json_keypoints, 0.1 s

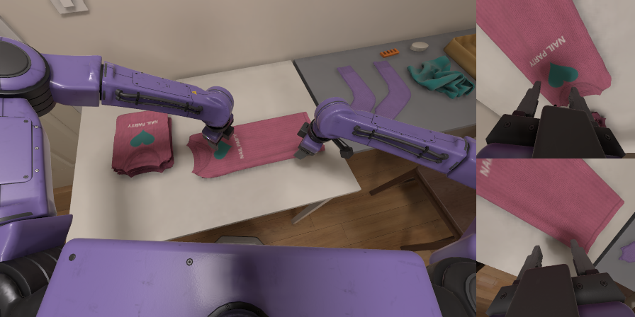R 459 -200 887, 19 4 -98, 85 -50 15, 58. L 483 77 887, 19 5 -98, -86 50 -14, 58. Base. Head 2 63. Camera 113 2 1470, 45 2 -89, 4 -100 0
{"right": {"points": [435.7, -205.6, 1004.8, 425.9, -180.9, 881.4, 492.2, -219.9, 892.9]}, "left": {"points": [459.9, 71.4, 1004.7, 449.8, 96.5, 881.5, 516.1, 57.9, 892.6]}, "base": [0.0, 0.0, 0.000], "head": [0.035, 1.100]}

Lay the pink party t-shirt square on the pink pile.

{"right": {"points": [440.9, -175.9, 1004.7, 429.0, -147.5, 882.4, 488.5, -197.1, 889.8]}, "left": {"points": [491.7, 53.1, 1004.7, 479.8, 82.1, 882.5, 538.9, 32.4, 889.6]}}
